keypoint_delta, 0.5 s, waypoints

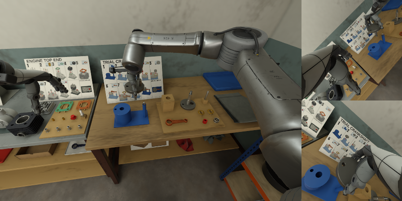R -91 391 557, 1 100 5, -14 -5 99, 97, tips 9 -10 132, 26 103 136, 7 104 136, -11 99 133. L -359 307 347, 0 100 0, -15 0 -99, 104, tips 9 10 133, 25 -112 135, 6 -113 135, -11 -113 131. Base. Camera 631, 0 67 75, 100 0 0

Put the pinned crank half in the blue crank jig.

R419522473500500516504500488t503517502i498481501m500489500r500491500 L500500499501500501501499501 B500500500
